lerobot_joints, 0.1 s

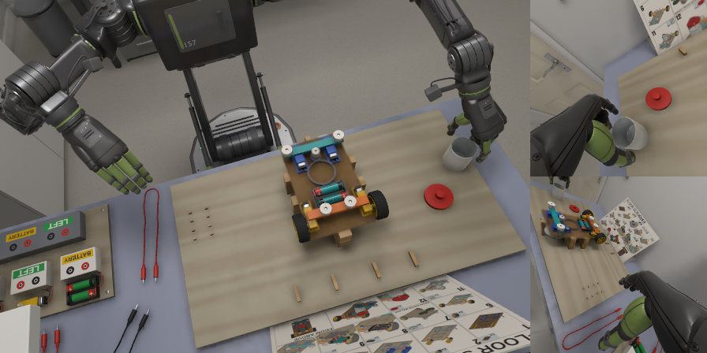R joints 82 51 -43 103 85 -95 13, 479 -227 1071, 0 0 -100, 82 57 0, 96, tips 15 -12 123, 21 106 124, 4 106 125, -13 107 122, -28 104 102. L joints 113 63 -119 68 89 -51 22, 587 525 923, -1 1 -100, -96 -28 0, 52, tips 15 -1 124, 15 -92 125, 7 -43 75, -10 -40 66, -21 -39 60. Torso joints 328. Base. Camera 930 26 1712, -46 2 -89, 26 96 -11
{"right_j1.pos": 82.3, "right_j2.pos": 51.4, "right_j3.pos": -42.6, "right_j4.pos": 103.2, "right_j5.pos": 85.1, "right_j6.pos": -95.4, "right_j7.pos": 12.7, "right_grip.pos": 100, "right_thumb_x.pos": 15.0, "right_thumb_y.pos": -11.9, "right_thumb_z.pos": 122.9, "right_index_x.pos": 20.9, "right_index_y.pos": 106.0, "right_index_z.pos": 124.0, "right_middle_x.pos": 4.0, "right_middle_y.pos": 106.1, "right_middle_z.pos": 125.0, "right_ring_x.pos": -12.5, "right_ring_y.pos": 107.0, "right_ring_z.pos": 121.8, "right_little_x.pos": -27.9, "right_little_y.pos": 104.5, "right_little_z.pos": 102.1, "left_j1.pos": 112.5, "left_j2.pos": 63.4, "left_j3.pos": -119.3, "left_j4.pos": 67.5, "left_j5.pos": 89.0, "left_j6.pos": -50.9, "left_j7.pos": 22.4, "left_grip.pos": 54, "left_thumb_x.pos": 15.0, "left_thumb_y.pos": -1.0, "left_thumb_z.pos": 124.1, "left_index_x.pos": 14.8, "left_index_y.pos": -91.9, "left_index_z.pos": 125.3, "left_middle_x.pos": 6.6, "left_middle_y.pos": -43.2, "left_middle_z.pos": 74.5, "left_ring_x.pos": -10.0, "left_ring_y.pos": -39.9, "left_ring_z.pos": 66.4, "left_little_x.pos": -21.3, "left_little_y.pos": -38.7, "left_little_z.pos": 59.6, "t1.pos": 328.1, "forward.pos": 0.0, "left.pos": 0.0, "turn_left.pos": 0.0}

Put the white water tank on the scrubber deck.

{"right_j1.pos": 82.3, "right_j2.pos": 51.4, "right_j3.pos": -42.6, "right_j4.pos": 103.1, "right_j5.pos": 85.1, "right_j6.pos": -95.4, "right_j7.pos": 12.6, "right_grip.pos": 100, "right_thumb_x.pos": 15.0, "right_thumb_y.pos": -12.1, "right_thumb_z.pos": 122.9, "right_index_x.pos": 20.6, "right_index_y.pos": 106.2, "right_index_z.pos": 123.7, "right_middle_x.pos": 4.0, "right_middle_y.pos": 106.3, "right_middle_z.pos": 125.0, "right_ring_x.pos": -12.5, "right_ring_y.pos": 106.9, "right_ring_z.pos": 121.9, "right_little_x.pos": -27.7, "right_little_y.pos": 104.0, "right_little_z.pos": 102.0, "left_j1.pos": 111.1, "left_j2.pos": 63.7, "left_j3.pos": -119.3, "left_j4.pos": 67.8, "left_j5.pos": 88.4, "left_j6.pos": -49.5, "left_j7.pos": 22.9, "left_grip.pos": 53, "left_thumb_x.pos": 15.0, "left_thumb_y.pos": -0.9, "left_thumb_z.pos": 124.0, "left_index_x.pos": 14.9, "left_index_y.pos": -92.0, "left_index_z.pos": 125.3, "left_middle_x.pos": 6.5, "left_middle_y.pos": -43.2, "left_middle_z.pos": 73.7, "left_ring_x.pos": -10.0, "left_ring_y.pos": -39.8, "left_ring_z.pos": 66.4, "left_little_x.pos": -20.6, "left_little_y.pos": -38.9, "left_little_z.pos": 59.1, "t1.pos": 328.1, "forward.pos": 0.0, "left.pos": 0.0, "turn_left.pos": 0.0}
